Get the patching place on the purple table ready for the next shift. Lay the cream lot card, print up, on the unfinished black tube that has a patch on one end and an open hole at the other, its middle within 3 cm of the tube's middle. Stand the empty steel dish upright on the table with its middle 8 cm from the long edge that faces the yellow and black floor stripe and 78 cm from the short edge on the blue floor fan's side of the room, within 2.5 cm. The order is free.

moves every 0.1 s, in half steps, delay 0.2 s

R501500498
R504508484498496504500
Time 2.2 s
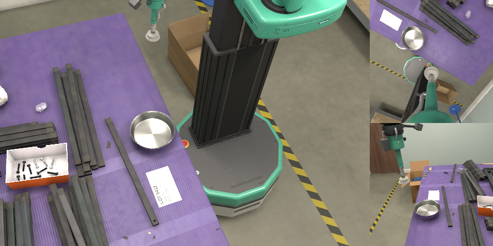C556 R492748495496600499416497554040e554629509

R505524464497490510500
R506540440497484514500
R507550425495480518500
R509556417492478520500
R510560415492478520500
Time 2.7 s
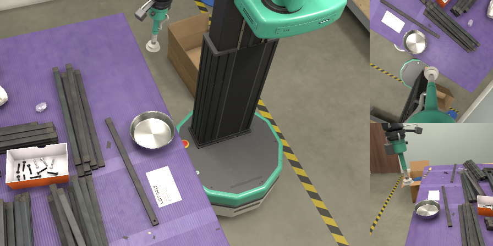C556 R492756485487599496411490545040e553631505

R511560413490478520500
R511560413490478520500
R511560413490478520500
R514562413488478519500
R515562413487480516500
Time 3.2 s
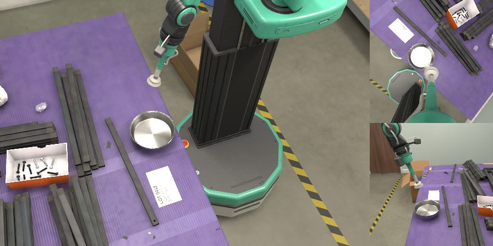C556 R495772462472595485407477527040e548639493

R517562414490482515500
R517562414490482515500e480558438
R518562417489482512500e484562440
R519562415487482511500e487566442
R520562418490482511500
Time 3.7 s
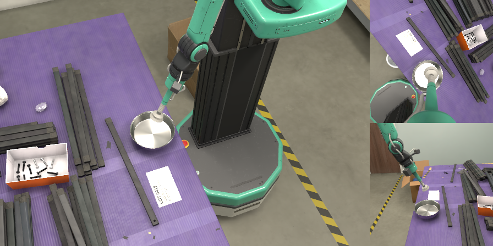C556 R498788440464589471407467514040e544653478

R522562419491482509500
R522564422491482509500
R526564423490484506500
R526560428493486505500
R524552436494486503500
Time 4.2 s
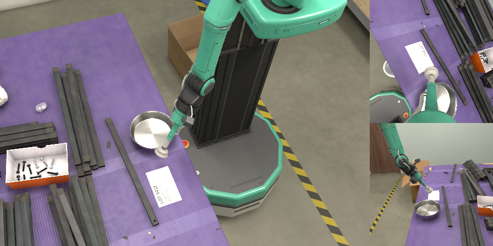C556 R503805419463583458408460502040e543672464

R520544447496488503500
R513528466
R507512486
hold
hold
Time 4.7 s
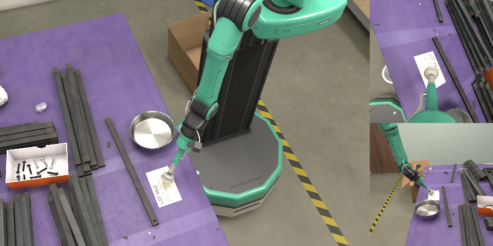C556 R507815407465582454409459496040e546684458

hold
hold
R501496503
hold
hold
hold
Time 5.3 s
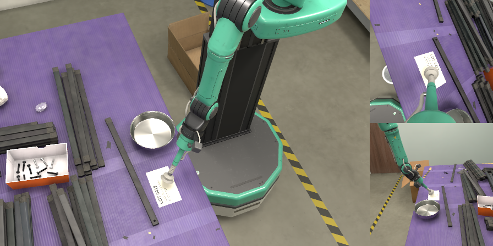C556 R507815407465581454409459496040e546683458

R496506495508498493500
R491514491516498486500
R487518486518500487500
R490524488517500489500
R492524485511500492500
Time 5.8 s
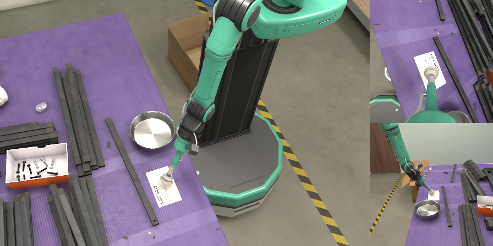C556 R506816406470586459407465493040e544685458

R493522487
R494520490
R495518493
hold
hold
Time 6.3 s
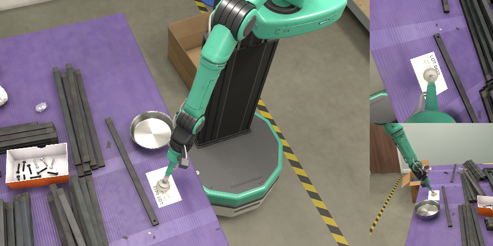C556 R503822402474590465405469491040e544691456

hold
R501502503499500502460
R501504503
hold
hold
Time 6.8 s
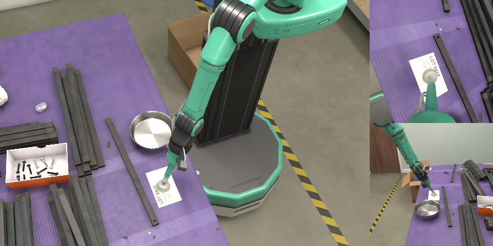C556 R503823402474590465405469491040e544692456

hold
hold
hold
hold
hold
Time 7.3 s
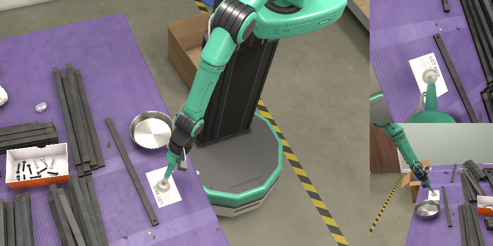C556 R503823402474590465405469491000e544692456

hold
R501482503503500499500
R497458505507500495500
R484428505510500494500
R469416511514500491500
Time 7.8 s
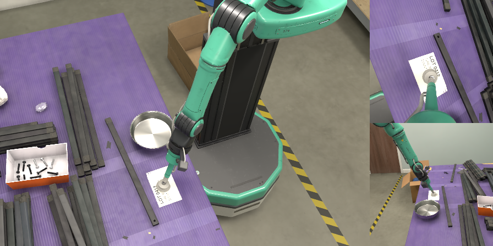C556 R503821402475591467405471490000e543688456

R449424525514498489500
R427444537511496492500
R412478545505492496500
R411514546501492498500
R429548538500494500500
